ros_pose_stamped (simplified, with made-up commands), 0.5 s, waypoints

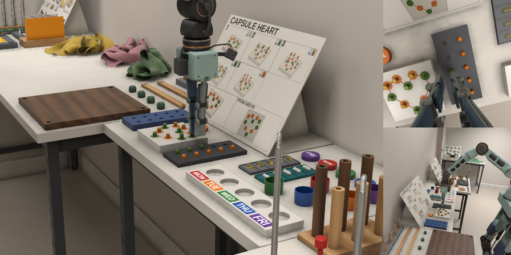R 572 -152 66, 1 0 -100, -8 -100 0, 16. Base. Camera -197 -1340 535, 51 80 -32, 84 -54 0
pose: {position: {x: 0.5716, y: -0.1522, z: 0.0657}, orientation: {x: 0.999, y: -0.043, z: 0.004, w: 0.002}}
gripper: {position: 0.0156}
base: {forward: 0.0000, left: 0.0000, turn_left: 0.000}

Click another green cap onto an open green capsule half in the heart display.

pose: {position: {x: 0.5758, y: -0.1644, z: 0.0608}, orientation: {x: 0.999, y: -0.043, z: 0.004, w: 0.002}}
base: {forward: -0.0001, left: 0.0000, turn_left: 0.000}
